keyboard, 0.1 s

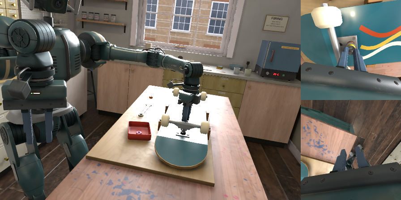R -214 254 431, 0 100 0, -93 0 -37, 26. L 186 367 874, 0 100 1, 53 -1 85, 16. Base. Camera 492, 3 32 95, 100 -10 0

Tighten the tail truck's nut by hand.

L> s1 e11 x16
